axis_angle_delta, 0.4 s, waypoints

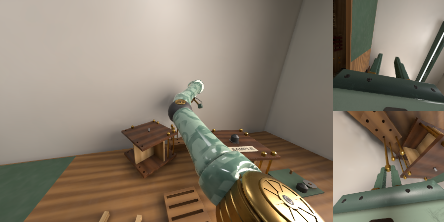R 471 -711 995, 46 10 -88, -20 98 0, 15. L 531 475 1007, 77 -63 0, 0 1 100, 34. Base. Head -60 18. Camera 195 -81 1244, 48 -83 -30, -87 -50 0

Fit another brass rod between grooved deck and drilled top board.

right position: 0.6 1.6 11.4; rotation: 0.03 -0.02 -1.00 13.6; gripper: 0.0
left position: 0.0 0.0 0.0
base: 0.0 0.0 0.0
head: 0.2 0.0
